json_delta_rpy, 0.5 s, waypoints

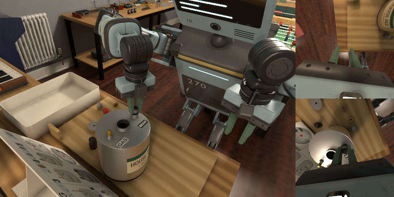R 513 -119 1028, 0 -1 -100, -91 41 0, 18. L 475 183 1076, 0 1 -100, -27 -96 -1, 30. Base. Camera 889 169 1432, -67 -43 -61, -57 82 5

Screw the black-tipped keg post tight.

{"right": {"position": {"x": 0.6, "y": 1.1, "z": -2.1}, "rotation": {"roll": 0.5, "pitch": -0.6, "yaw": -68.7}, "grip": 0.00}, "left": {"position": {"x": 1.0, "y": 0.9, "z": 0.1}}, "base": {"forward": -0.4, "left": -0.4, "turn_left": 0.0}}
